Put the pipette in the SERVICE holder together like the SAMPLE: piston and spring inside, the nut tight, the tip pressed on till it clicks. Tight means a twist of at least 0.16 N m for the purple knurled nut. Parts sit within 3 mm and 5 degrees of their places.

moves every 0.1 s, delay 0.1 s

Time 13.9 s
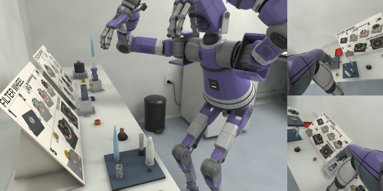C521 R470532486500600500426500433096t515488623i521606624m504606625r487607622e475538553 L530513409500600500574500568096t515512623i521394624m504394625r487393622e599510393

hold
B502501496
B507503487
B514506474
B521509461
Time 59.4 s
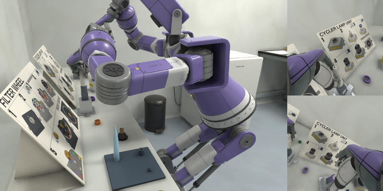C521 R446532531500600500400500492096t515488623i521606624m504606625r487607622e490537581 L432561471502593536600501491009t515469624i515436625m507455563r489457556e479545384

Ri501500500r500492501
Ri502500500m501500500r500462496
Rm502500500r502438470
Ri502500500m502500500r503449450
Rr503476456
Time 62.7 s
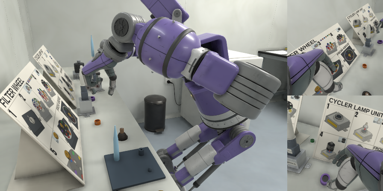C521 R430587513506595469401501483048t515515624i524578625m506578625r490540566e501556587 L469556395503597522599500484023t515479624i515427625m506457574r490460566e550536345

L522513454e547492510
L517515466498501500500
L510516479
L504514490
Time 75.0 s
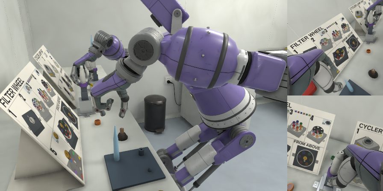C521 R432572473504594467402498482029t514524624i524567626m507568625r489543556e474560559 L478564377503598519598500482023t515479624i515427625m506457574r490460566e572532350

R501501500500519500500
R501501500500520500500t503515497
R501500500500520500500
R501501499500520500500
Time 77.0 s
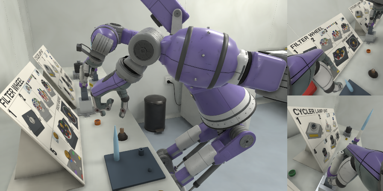C521 R433572473469595491469498595029t516524624i525568625m506567625r489543556e462522527 L478564377503598519598500482023t515479624i515427625m506457574r490460566e572532350

R500501499500520500500
R500501499500519499500
R500501499499520499500
R500501499500519500500
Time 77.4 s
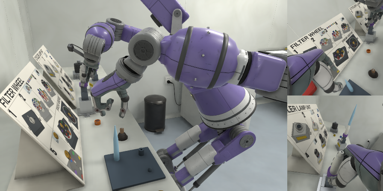C521 R433572473468595501498498600029t516524624i525568625m506567625r489543556e464517518 L478564377503598519598500482023t515479624i515427625m506457574r490460566e572532350

R500501499500519500500
R500501499500520500500
R500502499500519500500
R500502499500516500500
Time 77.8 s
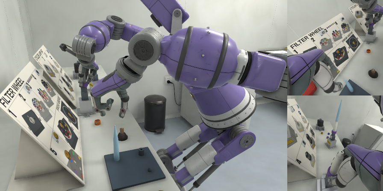C521 R433572473469594510526499596029t516524624i525568626m506567625r489543556e465514511 L478564377503598519598500482023t515479624i515427625m506457574r490460566e572532350

R500501499500511500500
hold
hold
R500501500499502500500t500512497i498493498m500496499e502496499
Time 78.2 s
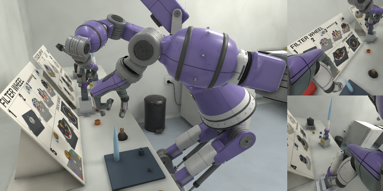C521 R433572473470594514539498592029t516524624i525568626m506567625r489543556e466514507 L478564377503598519598500482023t515479624i515427625m506457574r490460566e572532350

R500501500499503500500t500505499i499497499m500498499e502496498
R500501500500503499500t500499500i500501500m500501500e501499497
R500501500500500499500m500501500e501498498
R500501501500487500500t501499500i500502500m500502500e504488505
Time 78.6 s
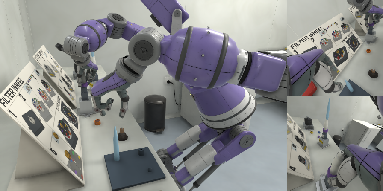C521 R433572473471595515543499590032t516522624i524569625m506568625r489543556e466512506 L478564377503598519598500482023t515479624i515427625m506457574r490460566e572532350

R500501502500471500500t500498500i500503500m500503500
R500500503500458500500t500497500i500503500m500503500
R499499503499451500500t500498500
R499499503499448500500i500502500m500502500r500499501
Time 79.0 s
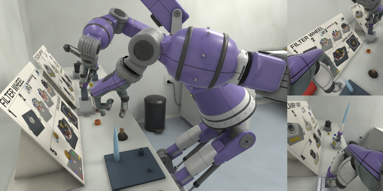C521 R433573473468595501499499600037t516519624i524572626m506571625r489543556e468507512 L478564377503598519598500482023t515479624i515427625m506457574r490460566e572532350

R498500502500447500500t500501500r500498504
R498500501500447499500t499501500r500499505e504506559
R498500502500448499500r501499505e505518564
R498500502499449500500i499500500r501499505
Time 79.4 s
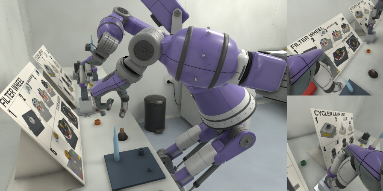C521 R432572473477595478429499571038t516520624i524573626m506573625r489542560e470505533 L478564377503598519598500482023t515479624i515427625m506457574r490460566e572532350

R497500501499448500500r500499505
R497500501499448500500e519519553
R497500501500447499500
R497500501500452499500
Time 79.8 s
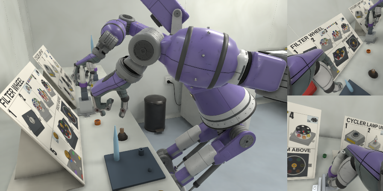C521 R432573473499595469400500503038t515520624i523573626m506573625r490540566e475513557 L478564377503598519598500482023t515479624i515427625m506457574r490460566e572532350

R496500500499459499500
R496500499499463499500
R497500499499464499500
R497499499499467500500
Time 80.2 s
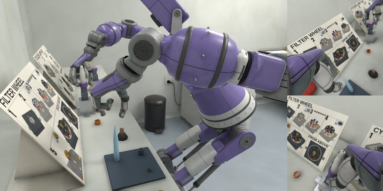C521 R432572473518595475416501446038t515520624i523573626m506573625r490541566e478519565 L478564377503598519598500482023t515479624i515427625m506457574r490460566e572532350

R498500499499480500500e495509497
R500500499
hold
hold
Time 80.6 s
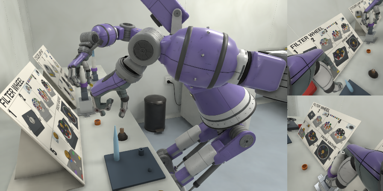C521 R432572473523595479432500427038t515520624i523573626m506573625r490541566e476523564 L478564377503598519598500482023t515479624i515427625m506457574r490460566e572532350

R499500500500499500500t500504500i500496500m500497500
R499500500500497500500t500505500i500495500m500495500
R500500500500497500500i500495500
Rt500499500i500495500m501500500
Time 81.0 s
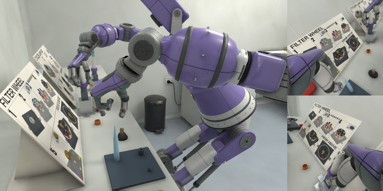C521 R432572473524595479433500425032t515523624i523569626m506570625r490541566e476524564 L478564377503598519598500482023t515479624i515427625m506457574r490460566e572532350

R501501501500511500500i500494500m500501500
R501501501500525500500t500504499i500498499m500498499
R502500501500533500500t501512498i500498499m500495499r500500498
R502500501500536500500t502518496i499495498m500492498r500500497e504489500
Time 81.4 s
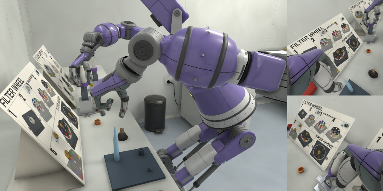C521 R432573473519595475419501442031t515522624i524567626m506569625r490541566e478521565 L478564377503598519598500482023t515479624i515427625m506457574r490460566e572532350

R502500501500539500500i499493498e497502497
R501500501499544500500i498492498m499491498r500500497
R501500500500547500500m499491497r500500497
R502500499500547500500
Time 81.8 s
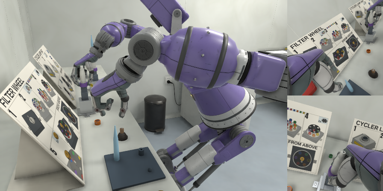C521 R432573473502595468400500497028t515525624i524567625m506569625r490541562e477518563 L478564377503598519598500482023t515479624i515427625m506457574r490460566e572532350

R502500499500547500500i499492498r500501497
R502500499500547500500e483485450
R502500499501547500500
R502500498501548499500r500501498e489487443
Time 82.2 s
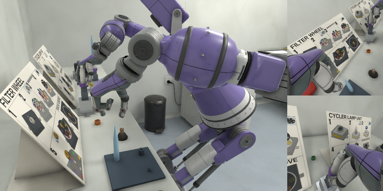C521 R432572473481594473420500560028t515524624i524567625m506568625r490542558e470513547 L478564377503598519598500482023t515479624i515427625m506457574r490460566e572532350

R502500498501547499500
R502500498501547499500
R502500497500548499500e498498451
R501500497500547500500e502496455
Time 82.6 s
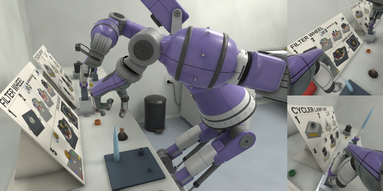C521 R432573473469595492476501597028t515524624i524567625m506568625r490542557e466511525 L478564377503598519598500482023t515479624i515427625m506457574r490460566e572532350

R501500497501543500500e503499460
R501500498500538500500e503501468
R500499498500526500500
R500499499500513500500
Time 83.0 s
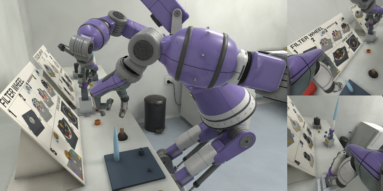C521 R432572473470595511534500594028t515524624i524567625m506568625r490542557e467510508 L478564377503598519598500482023t515479624i515427625m506457574r490460566e572532350

R500500500
hold
hold
R500500500500501500500t501508499i499496499m500496499
R500500500500500500500t499500500i500499500m500499500
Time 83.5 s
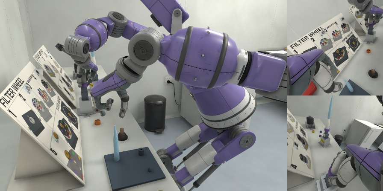C521 R432572473471595513540500592028t515524624i524567625m506568625r490542557e467511506 L478564377503598519598500482023t515479624i515427625m506457574r490460566e572532350

R500500501500487500500t500499500i500501500m500501500
R500500502500471500500t500499500i500502500m500502500e504485517
R500500502500459500500t500499500i500503500m500503500
R500499503500451500500t500498500i500503500m500503500
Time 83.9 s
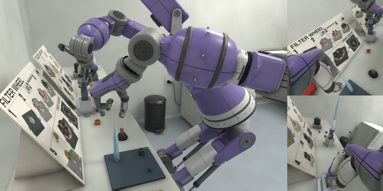C521 R432573473469595507522500598032t515522624i524568625m505570625r490542557e468508509 L478564377503598519598500482023t515479624i515427625m506457574r490460566e572532350

R500499503500448500500i500502500e503492548
R499500503500447500500i500503500r500499502
R499500502499449500500r500499505e504508558
R499500501499448500500m501500500r500498506e505520564
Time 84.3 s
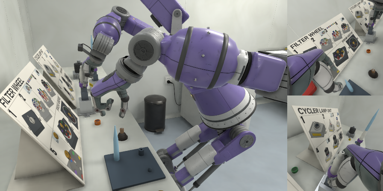C521 R432573473472595484451500587037t515520624i524572625m505573625r490542557e469504527 L478564377503598519598500482023t515479624i515427625m506457574r490460566e572532350

R498500502500447500500r500499505
R497500502500448500500r500499504
R497500501500449500500m500501500
R497500500499448499500e518518542
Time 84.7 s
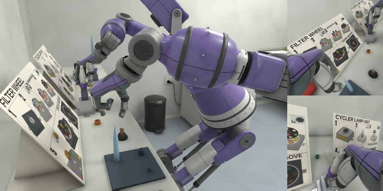C521 R432572473491595470405500530038t515520624i524573625m506573625r490540564e473512553 L478564377503598519598500482023t515479624i515427625m506457574r490460566e572532350

R497500500499453499500r500500501
R496499500499458500500
R497500500499462500500
R497500499499463499500
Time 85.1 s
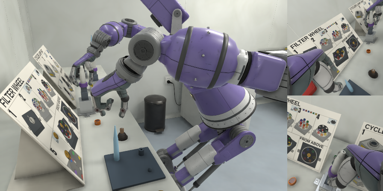C521 R432573473512595472408501462038t515520624i524573625m506574625r490540566e479518565 L478564377503598519598500482023t515479624i515427625m506457574r490460566e572532350

R497500499499469499500
R498500499499482500500
hold
hold
